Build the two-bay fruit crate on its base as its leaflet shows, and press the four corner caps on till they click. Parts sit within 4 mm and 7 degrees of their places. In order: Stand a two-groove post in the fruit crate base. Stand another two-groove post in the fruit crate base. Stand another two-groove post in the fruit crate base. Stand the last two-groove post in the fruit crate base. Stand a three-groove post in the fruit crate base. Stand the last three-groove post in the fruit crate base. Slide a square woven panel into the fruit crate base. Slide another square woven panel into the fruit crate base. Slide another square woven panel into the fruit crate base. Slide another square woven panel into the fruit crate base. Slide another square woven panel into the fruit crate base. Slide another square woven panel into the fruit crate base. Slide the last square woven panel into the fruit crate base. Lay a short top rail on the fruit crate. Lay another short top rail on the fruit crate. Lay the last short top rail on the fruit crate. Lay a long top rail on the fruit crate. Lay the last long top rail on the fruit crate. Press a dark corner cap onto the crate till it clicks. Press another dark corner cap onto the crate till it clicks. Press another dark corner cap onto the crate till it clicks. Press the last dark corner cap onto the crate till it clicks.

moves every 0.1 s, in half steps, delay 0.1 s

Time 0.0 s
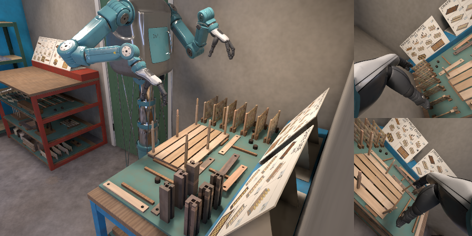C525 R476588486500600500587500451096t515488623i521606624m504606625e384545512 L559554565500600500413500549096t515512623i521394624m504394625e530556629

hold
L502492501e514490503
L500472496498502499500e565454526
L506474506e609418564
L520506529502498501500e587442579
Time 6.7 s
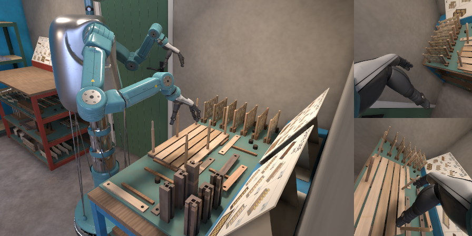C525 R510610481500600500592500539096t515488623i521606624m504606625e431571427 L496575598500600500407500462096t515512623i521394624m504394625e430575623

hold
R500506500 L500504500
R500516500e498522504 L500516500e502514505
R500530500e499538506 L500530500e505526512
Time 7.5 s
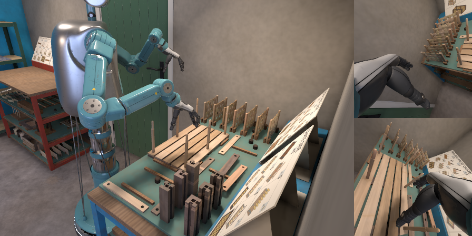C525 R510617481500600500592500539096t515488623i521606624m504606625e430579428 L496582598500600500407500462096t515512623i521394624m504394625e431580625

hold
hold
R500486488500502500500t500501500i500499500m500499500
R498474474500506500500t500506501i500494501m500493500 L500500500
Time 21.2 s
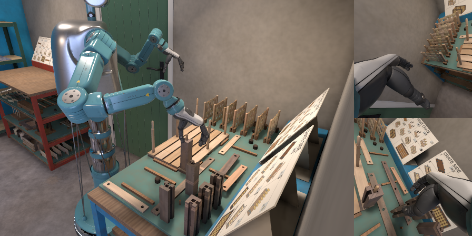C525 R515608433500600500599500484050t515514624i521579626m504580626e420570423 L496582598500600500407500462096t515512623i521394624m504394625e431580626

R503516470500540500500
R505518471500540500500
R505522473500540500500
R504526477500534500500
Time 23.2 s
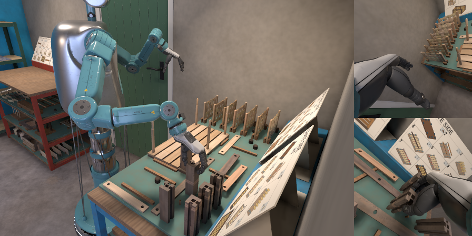C525 R517628422500600500580500439045t515517624i521577626m504577625e424580429 L496582598500600500407500462096t515512623i521394624m504394625e431580626

hold
Rt500502500i500496500m500497500
Rt500504500i500494500m500495500
Rt500504500i500493500m500495500
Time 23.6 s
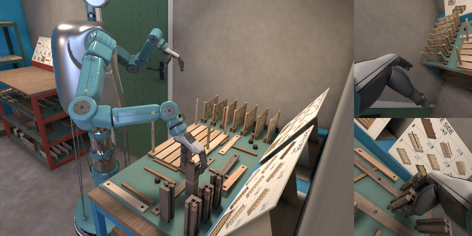C525 R517628422500600500580500439044t515517624i521576626m504577625e424580429 L496582598500600500407500462096t515512623i521394624m504394625e431580626

Rt500504500i500493500m500495500
Rt500504500i500493500m500495500
Rt500504500i500493500m500495500
Rt500499500i500499499m500495500
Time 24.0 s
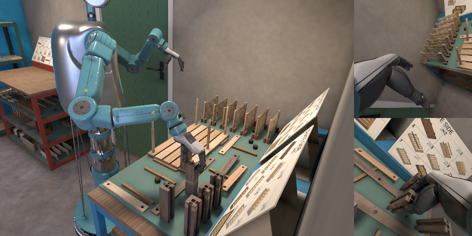C525 R517628422500600500580500439032t515521625i521567626m504569626e424580429 L496582598500600500407500462096t515512623i521394624m504394625e431580626

Rm500497500
Rt500507499i500494498m500499499
Rt501513498i500490498m500499499
R499498502t501516497i500489498m500498499
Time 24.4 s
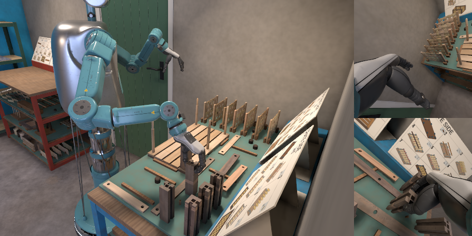C525 R517628422500600500580500440030t515521625i521565625m504567625e424580429 L496582598500600500407500462096t515512623i521394624m504394625e431580626

R499480502t501514497m500497499
R503460504
R515444518499496502500i499490497m500496499
R530438537499490502500e538476484
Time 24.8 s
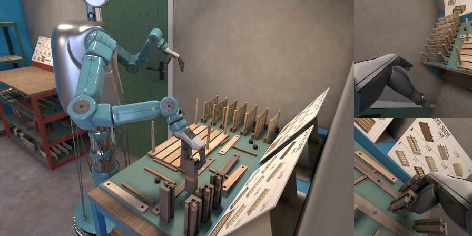C525 R517623423500600500580500440024t515526624i522564626m504566625e424579428 L496582598500600500407500462096t515512623i521394624m504394625e431580626

R546442557500480500500e552472485
R556452569500472500500e560470487
R560460574502466501500
R562464575502462501500
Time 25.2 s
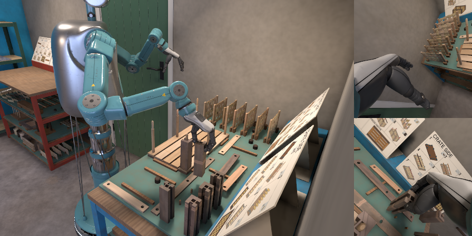C525 R527612435500600499588500453024t515525624i521563625m504565625e434574425 L496582598500600500407500462096t515512623i521394624m504394625e431580626

R563468577500460500500
R563468577501460498500
R561468576503462499500
R561468576503462499500
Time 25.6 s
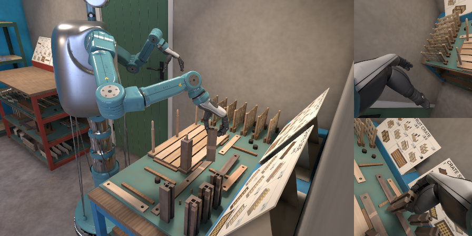C525 R538606448499600499597500476024t515525624i521563625m504565625e448567425 L496582598500600500407500462096t515512623i521394624m504394625e431580626

R561466576501460498500
R558466577501460498500
R553466582500462500500
R549466586502462501500
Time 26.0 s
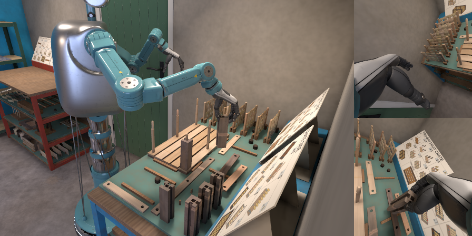C525 R552599466499600499600501507024t515525624i521563625m504565625e463561429 L496582598500600500407500462096t515512623i521394624m504394625e431580626

R542464589503460499500
R537464591501460498500
R529464593501462498500
R524462593501462498500
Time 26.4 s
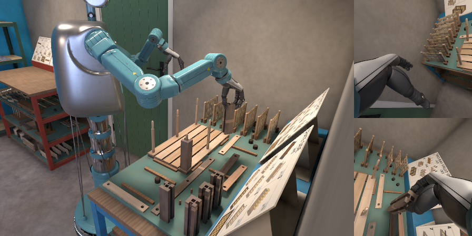C525 R561591484499600499594501534024t515525624i521563625m504565625e476564442 L496582598500600500407500462096t515512623i521394624m504394625e431580626

R519462595500462500500
R516462595500462500500
R515462594501462498500
R513464594501462498500
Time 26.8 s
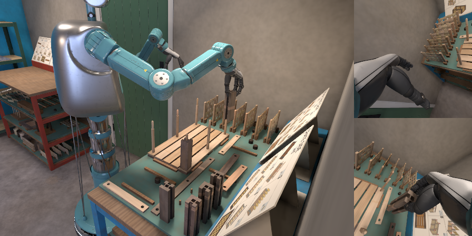C525 R565584504499600499581501558024t515525624i521563625m504565625e487562456 L496582598500600500407500462096t515512623i521394624m504394625e431580626

R513466594503464499500
R512472591502468501500
R513480580500476500500
R511492568500486500500
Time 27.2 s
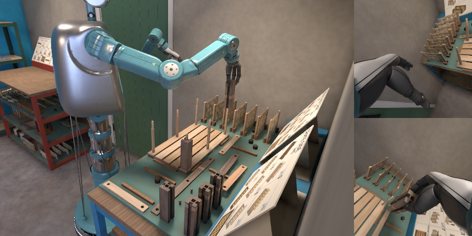C525 R568577523499600500564501577024t515525624i521563625m504565625e495556471 L496582598500600500407500462096t515512623i521394624m504394625e431580626

R506506547501494498500
R503516529
R502514513
R501506503500500500500
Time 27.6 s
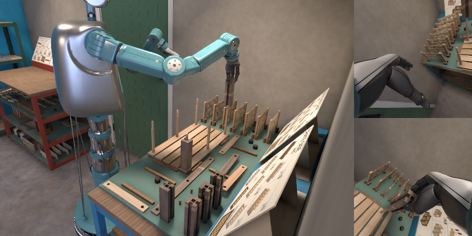C525 R569578531500600500561500579024t515525624i521563625m504565625e497554480 L496582598500600500407500462096t515512623i521394624m504394625e431580626

hold
hold
hold
R505496503498506504500
R509496505499512506500
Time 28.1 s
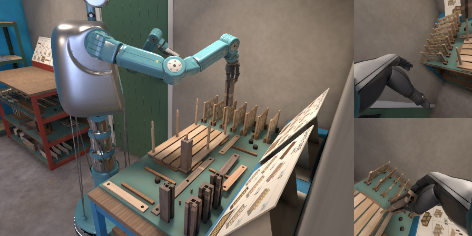C525 R569579532500600500561500579024t515525624i521563625m504565625e497555480 L496582598500600500407500462096t515512623i521394624m504394625e431580626

R506500506
R502510501
R501516498
R501520498
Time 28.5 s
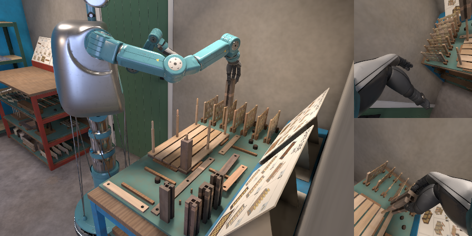C525 R570580532497600500565502576024t515525624i521563625m504565625e498553482 L496582598500600500407500462096t515512623i521394624m504394625e431580626

R500526500
R500530500
R500532500
R500532500
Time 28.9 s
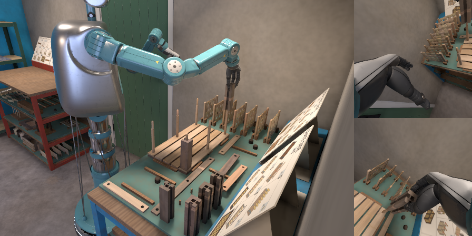C525 R570586532497600500565502576024t515525624i521563625m504565625e497556482 L496582598500600500407500462096t515512623i521394624m504394625e431580626

R500532500
R500532500
R500542500
R498556499
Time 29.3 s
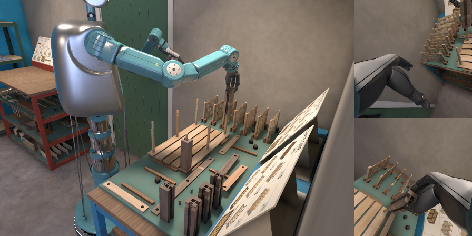C525 R570593532497600500565502576024t515525624i521563625m504565625e496559482 L496582598500600500407500462096t515512623i521394624m504394625e431580626

R498576499
R500588500
R500590500
R498584499
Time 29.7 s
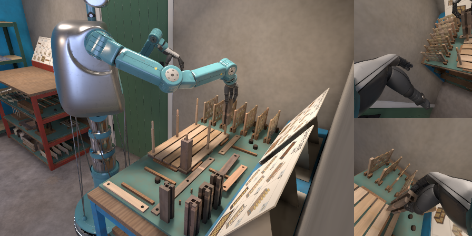C525 R570609532497600500565502576024t515525624i521563625m504565625e494564483 L496582598500600500407500462096t515512623i521394624m504394625e431580626

R498566499
R499550497
R499532497
R498520499499500502500
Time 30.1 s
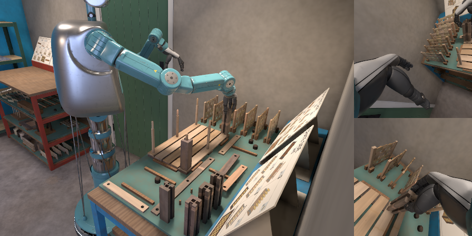C525 R570620532497600500565502576023t515526624i521563625m504565625e492568486 L496582598500600500407500462096t515512623i521394624m504394625e431580626

hold
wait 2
R499500497t500505499i500495499m500499500
Rt501500500i500499500m500499500
Rt500499500i500501500m500501500
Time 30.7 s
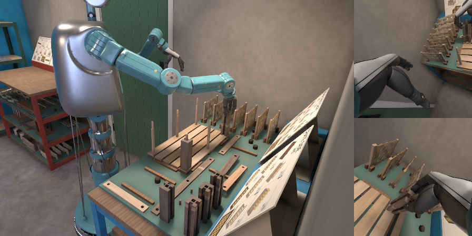C525 R570623532497600500565503576024t515526624i521563626m504565625e492568487 L496582598500600500407500462096t515512623i521394624m504394625e431580626

Rt500498500i500501500m500502500
Rt500497500i500502500m500503500
Rt500496500i500502500m500503500
Rt500488500i500512499m500509500
Rt500485501
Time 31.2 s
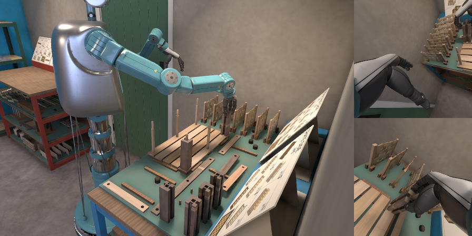C525 R570623532496600499565503576028t515525623i521567626m504569625e492568487 L496582598500600500407500462096t515512623i521394624m504394625e431580626

Rt500483501m500506500
Rt501484501
hold
Rt500503500
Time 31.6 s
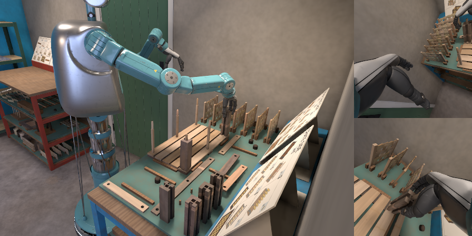C525 R570623532496600499565503576053t515509624i521578625m504577625e492568487 L496582598500600500407500462096t515512623i521394624m504394625e431580626

R501490503i500502500m500503500
R500470500t500506500
R499442497t500503500m500502500
R498422495500502500500
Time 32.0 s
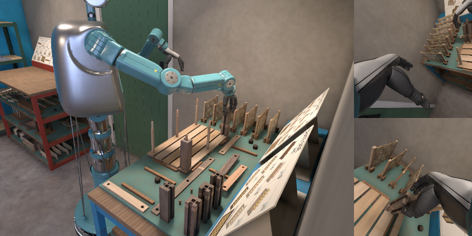C525 R570619532496600499565503576051t515513624i521579625m504579626e492568486 L496582598500600500407500462096t515512623i521394624m504394625e431580626

R493416476503506499500
R481428442504512500500
R473452412508522502500e473512399
R468478396510530503500
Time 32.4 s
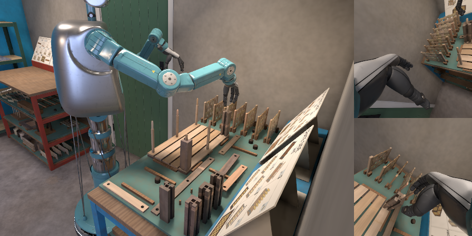C525 R568603524497600501570501572051t515514624i521579625m504580626e492567476 L496582598500600500407500462096t515512623i521394624m504394625e431580626

R466496391512534502500
R465506390512534502500
R465508388512534502500
R465510388512534502500
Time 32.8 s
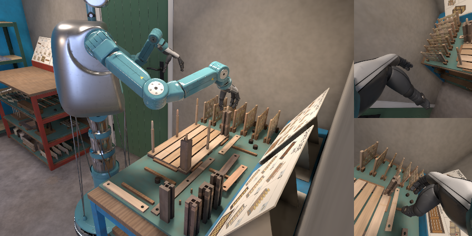C525 R560602502498599510585496553051t515514624i521579625m504580626e481571454 L496582598500600500407500462096t515512623i521394624m504394625e431580626

R467510389512536502500
R466510391512536502500
R466508391511534501500
R464508391511534501500e425484441
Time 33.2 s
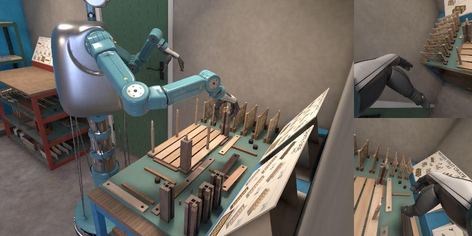C525 R554604482501598519594493532051t515514624i521579625m504580626e466569436 L496582598500600500407500462096t515512623i521394624m504394625e431580626

R464510391512536502500
R465512390512536502500
R465512390511536501500
R465512390511536501500
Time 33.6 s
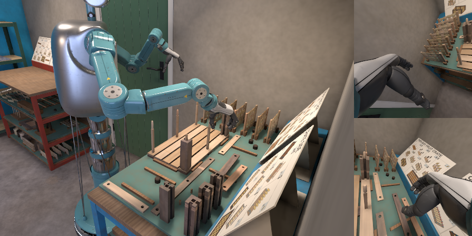C525 R546605457507596528600492504051t515514624i521579625m504580626e451567426 L496582598500600500407500462096t515512623i521394624m504394625e431580626

R463514389511536501500
R464514387510536503500
R463514389510536503500
R464512391512534502500
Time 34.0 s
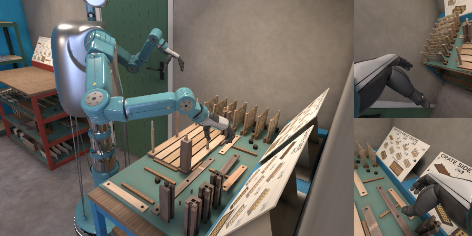C525 R539607435514593533597493478051t515514624i521579625m504580626e438572425 L496582598500600500407500462096t515512623i521394624m504394625e431580626

R464512391512534502500
R465512390511536501500
R465514392511534501500
R467516398509532500500
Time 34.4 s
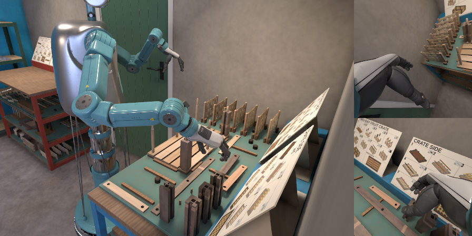C525 R532609412523590537589497454051t515514624i521579625m504580626e430574425 L496582598500600500407500462096t515512623i521394624m504394625e431580626

R469520410506524501500
R475524425504516502500
R482526445502510501500
R491528466
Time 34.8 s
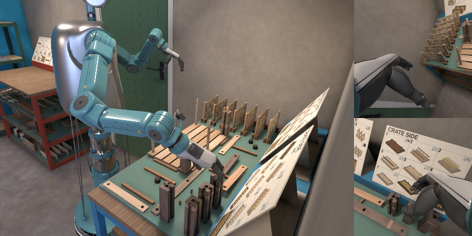C525 R526613395528589537581500441051t515514624i521579625m504580626e429575426 L496582598500600500407500462096t515512623i521394624m504394625e431580626

R495524484500502500500
hold
R499504497
hold
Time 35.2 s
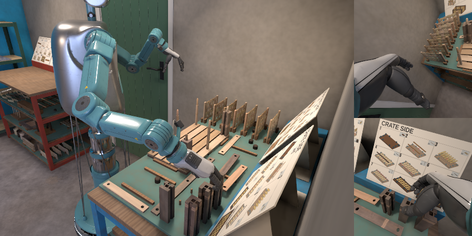C525 R525617391528588537580500440051t515514624i521579625m504580626e430575426 L496582598500600500407500462096t515512623i521394624m504394625e431580626

hold
R501512503
R501524503
R501536503
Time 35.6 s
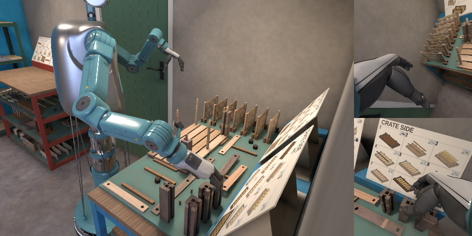C525 R525619391528588537580500439051t515514624i521579625m504580626e431575426 L496582598500600500407500462096t515512623i521394624m504394625e431580626

R499538502t500503500i500498500m500497500
R499534502m500499500
R500526500t500508499i499496500m500497499
R500518500t500501500i500499500m500499500
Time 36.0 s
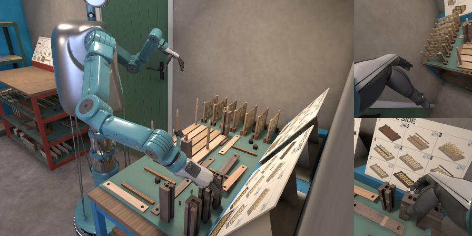C525 R525626392528588537580500440046t515516624i521578625m504578625e432578428 L496582598500600500407500462096t515512623i521394624m504394625e431580626

R500512500
hold
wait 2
Rt500505500i500496500m500495500
hold
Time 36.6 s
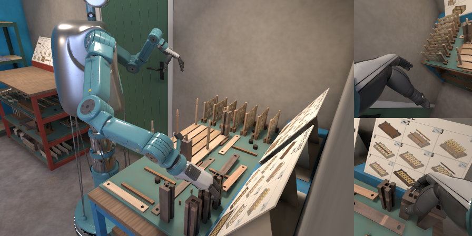C525 R525628392528588537580500440045t515517624i521577625m504577625e433579429 L496582598500600500407500462096t515512623i521394624m504394625e431580626

Ri500496500m500495500
Rt500504500i500496500m500495500
Rt500504500i500496500m500495500
Rt500499500i500496501m500499500
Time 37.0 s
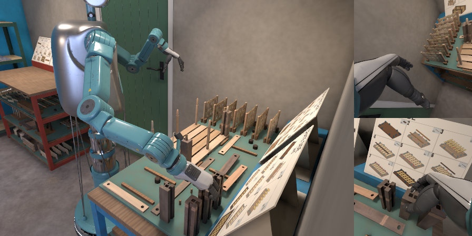C525 R525628392528588537580500439035t515522625i521572625m504571626e433579429 L496582598500600500407500462096t515512623i521394624m504394625e431580626

Rt500501499i500501500m500499499
Rt500506499i500499500m500497499
Rt501512498i500496499m500496499
Rt501513498i499493499m500495499
R500490500i499493498
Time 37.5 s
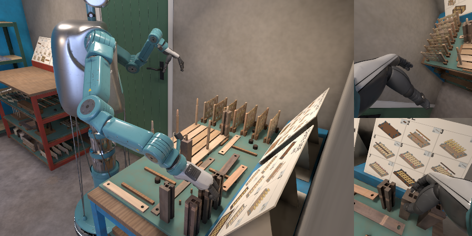C525 R525628392528588537580500440032t516523624i521571626m504570626e433579429 L496582598500600500407500462096t515512623i521394624m504394625e431580626

R500470500i500492498m501494498
R494448511500496500500t500512497
R483434532500490500500
R471434553500480500500e449486488
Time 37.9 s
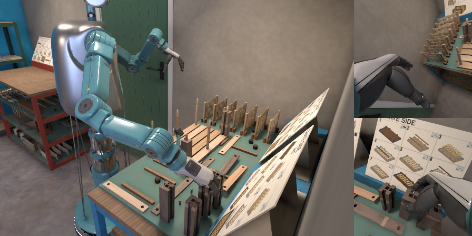C525 R525624392528588537580500440031t516523624i521570625m504570625e431577427 L496582598500600500407500462096t515512623i521394624m504394625e431580626

R464442567500470500500
R461452572502462501500
R460460574502460501500
R462462575502458501500
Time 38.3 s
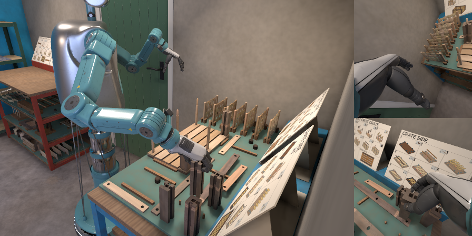C525 R517610405520589541590500456031t515523624i522570625m504570625e421575426 L496582598500600500407500462096t515512623i521394624m504394625e431580626

R461462576502458501500
R461464576502458501500
R460464574502458501500
R462464575503458499500
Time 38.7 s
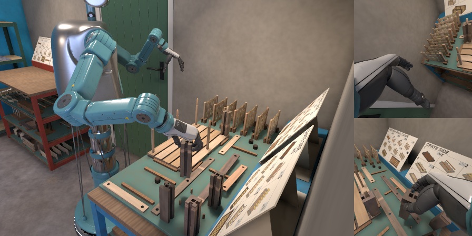C525 R509603421507589545599500484031t515523624i522570625m504570625e415574426 L496582598500600500407500462096t515512623i521394624m504394625e431580626

R462464575503458499500
R461464576502458501500
R461462576502458501500
R461462576502458501500e500486491
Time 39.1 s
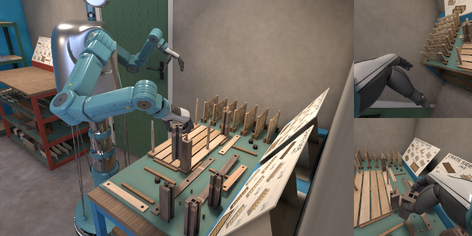C525 R500595436494589546599500513031t515523624i522570625m504570625e413573426 L496582598500600500407500462096t515512623i521394624m504394625e431580626

R461464576502458501500e503486490
R462464577502458501500e509488491
R462462577502458501500t502512498i499494499e515492492
R462462577502458501500e519490490
